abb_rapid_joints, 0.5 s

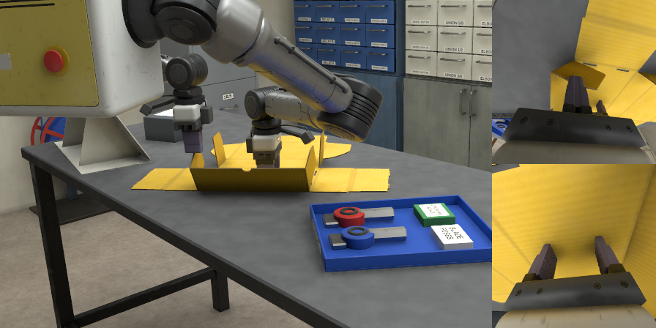R joints 45 35 -67 95 54 -87 -46, 492 -183 15, 0 0 -100, -99 -16 0, 65. L joints 68 12 -93 106 67 -89 13, 386 -43 107, 0 0 -100, 99 14 0, 0. Torso joints 382. Base. Camera -908 -695 484, 89 36 -28, 36 -93 -7
T_ROB_R: MoveAbsJ [45.3,35.4,-67.3,95.3,54.5,-87.1,-45.5], vmax, fine, tool0;
T_ROB_R: g_MoveTo 65.5;
T_ROB_L: MoveAbsJ [68.0,12.3,-93.1,106.4,67.4,-88.9,12.9], vmax, fine, tool0;
T_ROB_L: g_MoveTo 0.0;
Set_torso [381.5];
Set_base [0.0,0.0,0.0];

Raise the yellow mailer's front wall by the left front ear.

T_ROB_R: MoveAbsJ [44.6,35.4,-67.6,95.3,54.0,-86.5,-45.2], vmax, fine, tool0;
T_ROB_R: g_MoveTo 66.1;
T_ROB_L: MoveAbsJ [72.0,13.4,-91.0,98.0,71.9,-87.7,3.4], vmax, fine, tool0;
T_ROB_L: g_MoveTo 1.2;
Set_torso [379.4];
